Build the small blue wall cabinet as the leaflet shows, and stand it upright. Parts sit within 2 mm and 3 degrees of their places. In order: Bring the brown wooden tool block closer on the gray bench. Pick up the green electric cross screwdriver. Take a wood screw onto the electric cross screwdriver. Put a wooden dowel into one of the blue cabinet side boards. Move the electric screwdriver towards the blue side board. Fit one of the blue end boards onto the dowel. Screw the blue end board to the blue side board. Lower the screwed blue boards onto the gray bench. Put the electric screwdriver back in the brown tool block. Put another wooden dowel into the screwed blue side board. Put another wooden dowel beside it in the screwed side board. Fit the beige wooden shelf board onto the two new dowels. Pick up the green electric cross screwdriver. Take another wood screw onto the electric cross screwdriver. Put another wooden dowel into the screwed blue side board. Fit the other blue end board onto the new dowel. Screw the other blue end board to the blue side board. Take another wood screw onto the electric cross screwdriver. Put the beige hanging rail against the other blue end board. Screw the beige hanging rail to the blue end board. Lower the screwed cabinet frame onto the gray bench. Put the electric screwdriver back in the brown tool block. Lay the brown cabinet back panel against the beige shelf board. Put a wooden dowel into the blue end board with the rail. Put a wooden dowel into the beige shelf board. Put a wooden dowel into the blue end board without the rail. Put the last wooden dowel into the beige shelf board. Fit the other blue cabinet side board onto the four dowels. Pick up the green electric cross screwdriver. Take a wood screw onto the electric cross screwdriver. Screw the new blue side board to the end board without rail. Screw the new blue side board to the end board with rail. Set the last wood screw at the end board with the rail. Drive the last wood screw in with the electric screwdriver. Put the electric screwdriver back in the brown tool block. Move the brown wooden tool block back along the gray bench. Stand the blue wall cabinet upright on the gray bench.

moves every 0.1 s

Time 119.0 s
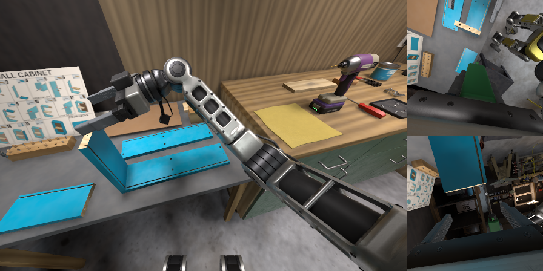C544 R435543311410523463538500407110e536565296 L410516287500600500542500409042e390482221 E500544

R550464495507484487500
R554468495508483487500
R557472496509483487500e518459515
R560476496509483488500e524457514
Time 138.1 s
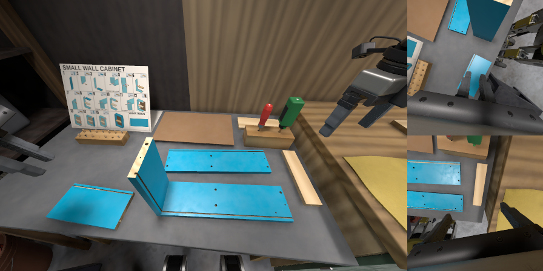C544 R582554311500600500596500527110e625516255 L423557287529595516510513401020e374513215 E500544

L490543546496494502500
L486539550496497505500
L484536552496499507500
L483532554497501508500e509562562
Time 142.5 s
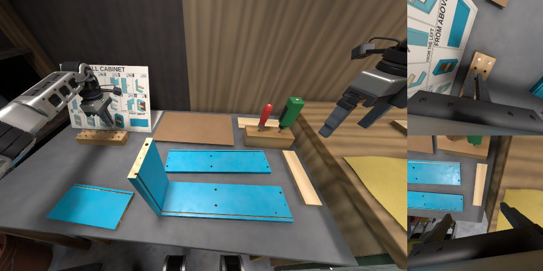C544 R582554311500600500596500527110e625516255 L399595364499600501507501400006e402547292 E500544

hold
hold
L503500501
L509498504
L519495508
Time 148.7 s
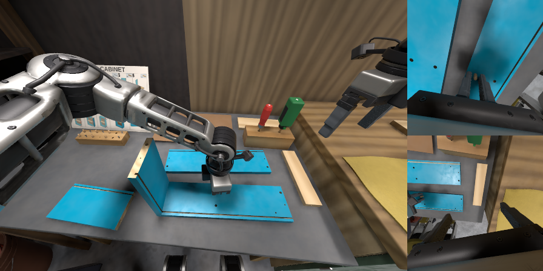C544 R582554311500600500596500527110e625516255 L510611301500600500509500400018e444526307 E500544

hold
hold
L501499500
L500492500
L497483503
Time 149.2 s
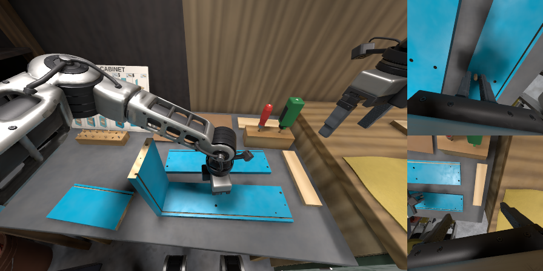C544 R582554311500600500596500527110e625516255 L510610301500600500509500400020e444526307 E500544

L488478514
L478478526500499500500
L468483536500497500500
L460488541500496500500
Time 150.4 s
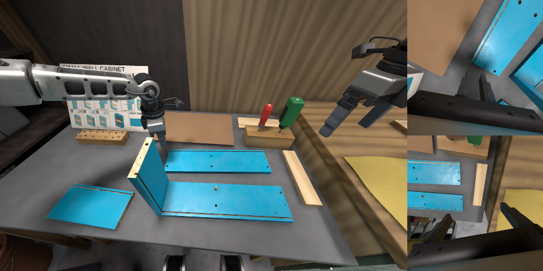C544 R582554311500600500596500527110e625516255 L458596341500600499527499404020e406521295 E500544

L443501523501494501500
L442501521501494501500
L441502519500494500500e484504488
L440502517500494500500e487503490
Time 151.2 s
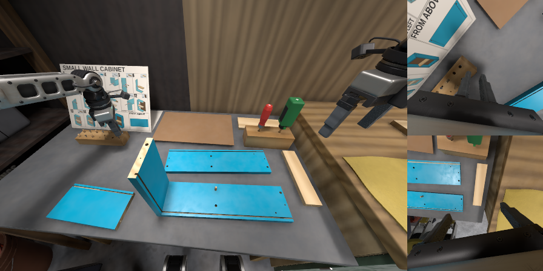C544 R582554311500600500596500527110e625516255 L407598355500600500545500411020e393526286 E500544

L452502506500494500500
L466501504500496501500
L483501502
L495500501
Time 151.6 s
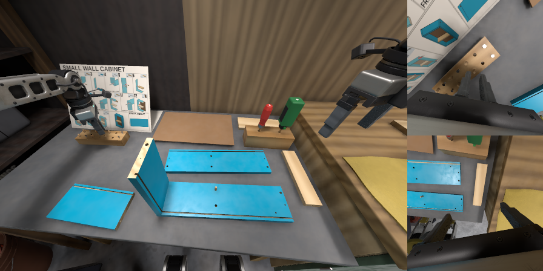C544 R582554311500600500596500527110e625516255 L391599357500600499550499414020e393529286 E500544

hold
hold
hold
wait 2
L500507501
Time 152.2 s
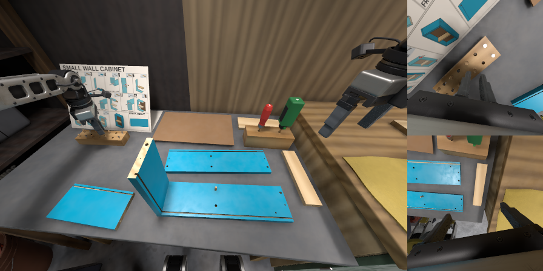C544 R582554311500600500596500527110e625516255 L391599357500600500550500414020e393529286 E500544

L500515501
L500519501
L500516500
L500510500
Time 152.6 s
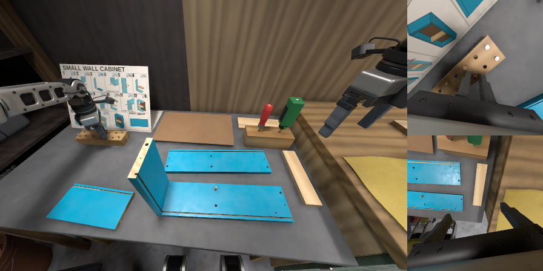C544 R582554311500600500596500527110e625516255 L391606357500600500550500414020e394532287 E500544

hold
hold
L500500500500500500480
hold
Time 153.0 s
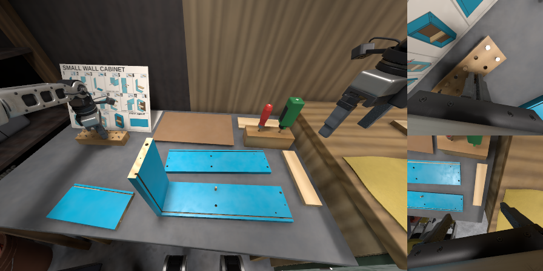C544 R582554311500600500596500527110e625516255 L391607357500600500550500414006e394533288 E500544

hold
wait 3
L500493500
L501485500
L503476499
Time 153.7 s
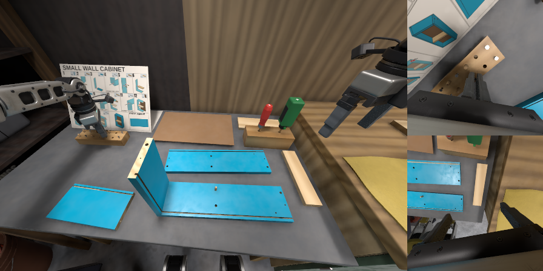C544 R582554311500600500596500527110e625516255 L391605357500600500550500413006e394531287 E500544

L508471498
L524472496e496481494
L541477492e497482495
L552481489500501500500e499484497
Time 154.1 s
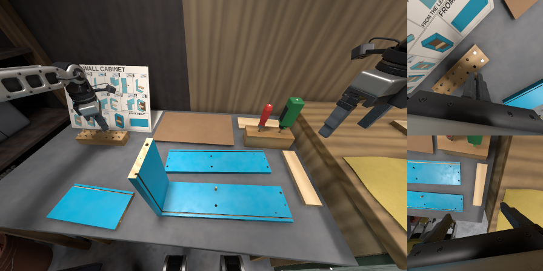C544 R582554311500600500596500527110e625516255 L401592355499600500550500413006e392524285 E500544

L557483487499504499500e503486500
L560486485498511499500
L560488483497517499500
L560490482497521499500
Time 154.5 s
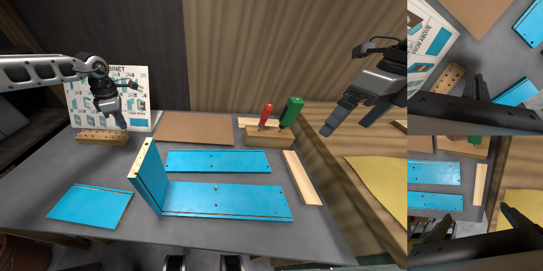C544 R582554311500600500596500527110e625516255 L423586350500600499540499408006e394519286 E500544

L560491481497523499500
L560494480498524499500
L559495478498525499500e521492514
L559497476498525498500e524493515
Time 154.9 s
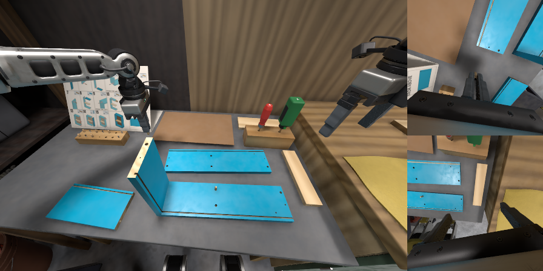C544 R582554311500600500596500527110e625515255 L449583342499600495507495400006e402516292 E500544

L558499475499525498500e526495515
L557502474500526498500
L556503472500528498500
L555505470501529498500
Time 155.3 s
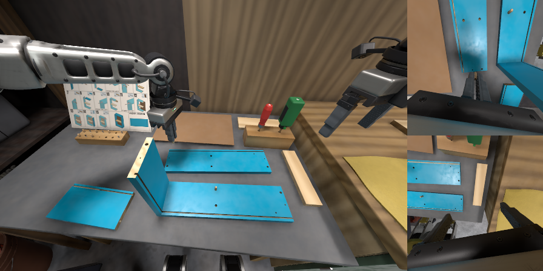C544 R582554311500600500596500527110e625516255 L473583331500600494469495405006e414515298 E500544

L553508468502530498500
L549512466502531499500
L546515464503531499500
L541518460503527499500e535504508
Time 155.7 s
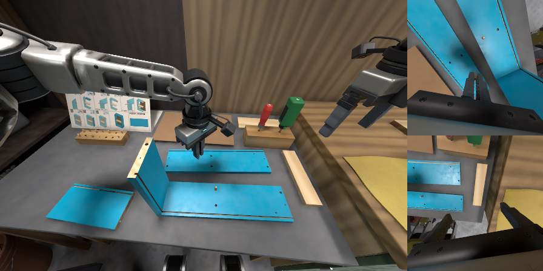C544 R582554311500600500596500527110e625516255 L498588315499600498426498433006e429517304 E500544

L534522457502521499500e534505506
L524527454501512500500
L515530453500505500500
L506527460
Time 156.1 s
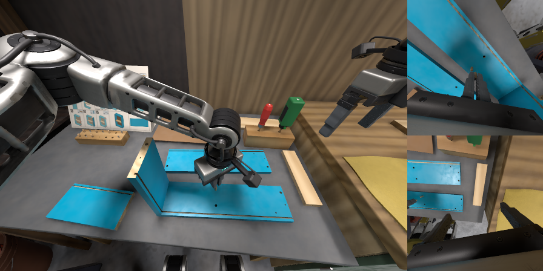C544 R582554311500600500596500527110e625516255 L509599296499600501414500450006e442520306 E500544

L501520472
L499510485
L499503495
hold
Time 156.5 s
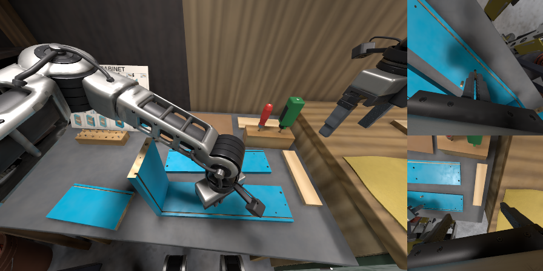C544 R582554311500600500596500527110e625516255 L510604288500600501414500450006e445523306 E500544

hold
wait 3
L500502500
L500505500
L500507500
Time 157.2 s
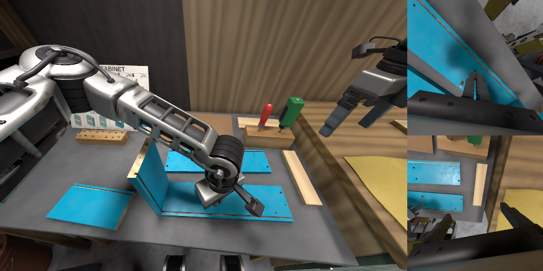C544 R582554311500600500596500527110e625516255 L509605288500600500414500450006e445524306 E500544

L501507501
L501507501
L500506500
L499504500
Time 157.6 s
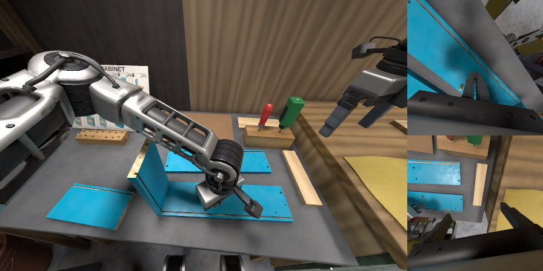C544 R582554311500600500596500527110e625516255 L510608288500600500414500450006e445525307 E500544

L500503501
L500503501
hold
hold
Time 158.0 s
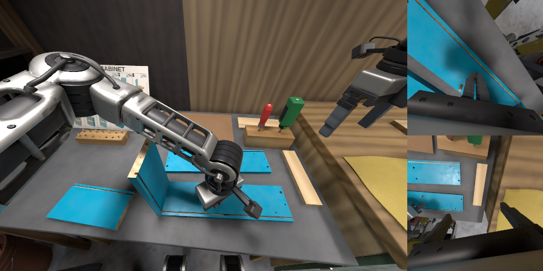C544 R582554311500600500596500527110e625516255 L510608288500600500414500450006e445526307 E500544

hold
hold
hold
L500505500
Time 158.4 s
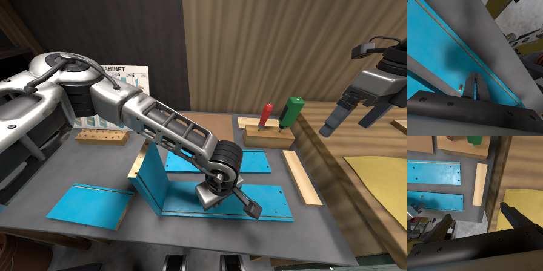C544 R582554311500600500596500527110e625516255 L510609288499600500414500450006e446526307 E500544

L500508500
L500511500
L500513500
hold
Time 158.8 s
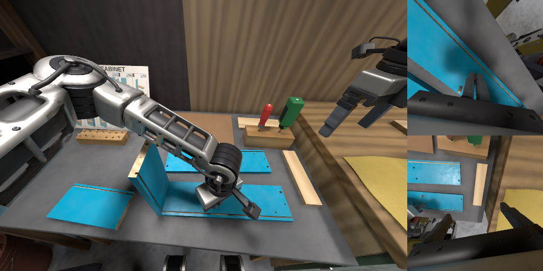C544 R582554311500600500596500527110e625516255 L510610288500600501414500450006e446527307 E500544

L500510500
hold
hold
hold
R500495501 L500506500
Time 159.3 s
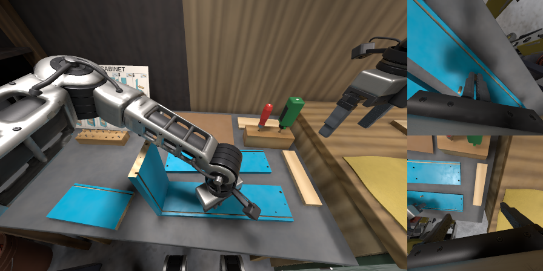C544 R582554311500600500596500527110e625516255 L510610288500600501414500450006e446527307 E500544

R500491501 L500503500
R500493501 L500502500
L501502500500500500514
hold
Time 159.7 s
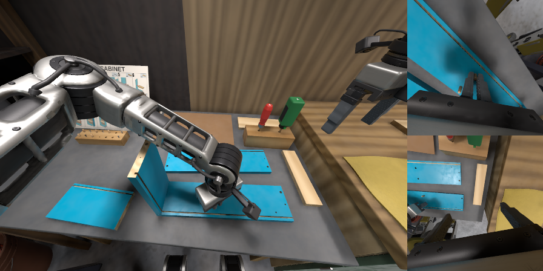C544 R582551311500600500596500527110e625515255 L510610288499600501414500450020e446527307 E500544

hold
hold
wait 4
L499498500
L499490500
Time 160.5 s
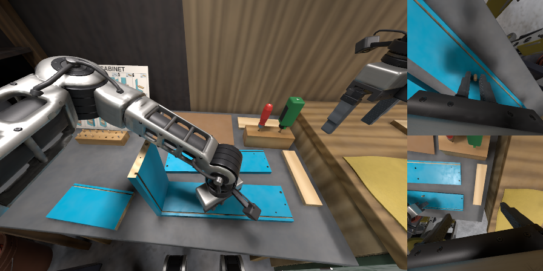C544 R582551311500600500596500527110e625515255 L510611288499600501414500450020e446527307 E500544

L498480500500498500507
L493465502500493499500
L485453504500486500517e476469495
L477446505499480500500e468465491
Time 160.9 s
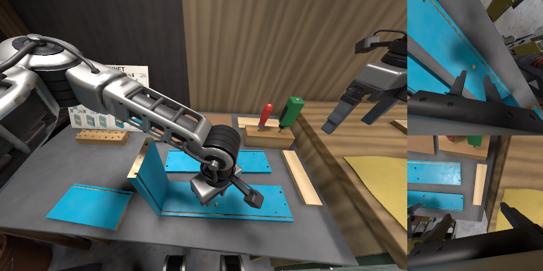C544 R582551311500600500596500527110e625515255 L507599289500600501417501444039e440518305 E500544

L472445506499477500512
L468446507500475500500
L466447508500474501513
L463449508499473501500
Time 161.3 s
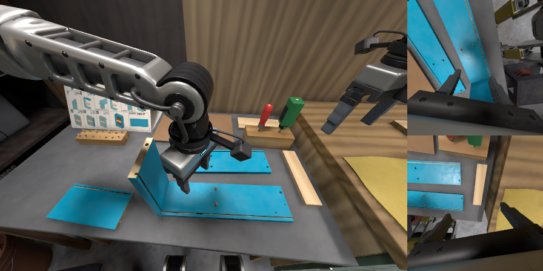C544 R582552311500600500596500527110e625515255 L493573292500600501446501416064e422505298 E500544

L460452509499471500514
L457455510500470500500e456483467
L454458511500469501516e459486465
L452462512499468501500e461493465
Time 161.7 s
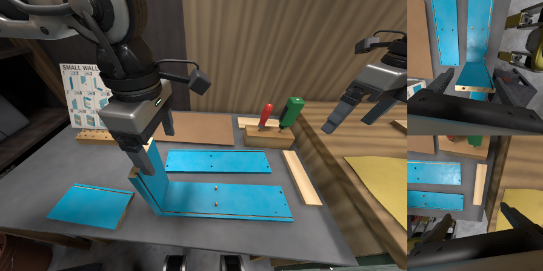C544 R582551311500600500596500527110e625515255 L475553296500600501486501401094e403498285 E500544

L449466513499466500513e463499465
R500500500 L447473513499466500500
L447480512500465501503
L448488513500465501500
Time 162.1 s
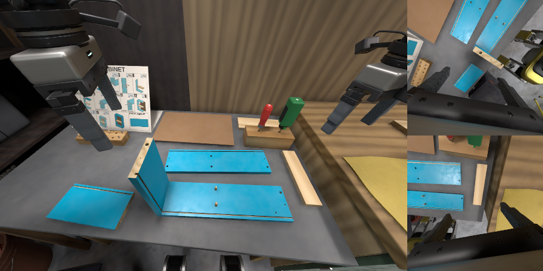C544 R582552311500600500596500527110e625515255 L453541301501600500536500407110e389500270 E500544

L449495513499465501500
L450504512499465500500
L452513512500465501500e482518477
L454522512500466501500e484519478
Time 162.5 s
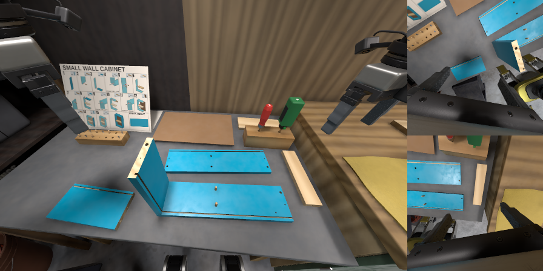C544 R582551311500600500596500527110e625515255 L432542306501600500577499436110e380507260 E500544

L458527511500467501500
L467527508500473500500
L478523505500480500500
L489513503500489501500
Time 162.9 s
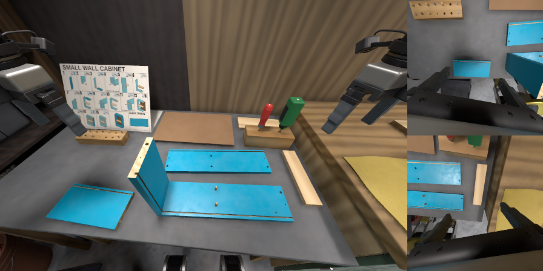C544 R582551311500600500596500527110e625515255 L418553309501600500596499472110e375515253 E500544

hold
hold
hold
hold
L500500500 B499500504
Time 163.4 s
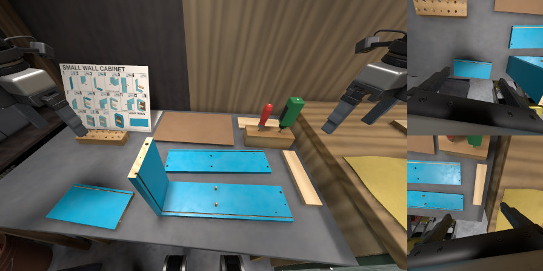C544 R582551311500600500596500527110e625515255 L417554310500600500597500475110e375516253 E500544

B499500511
B498500520
B498500529
L499500499 B497500537
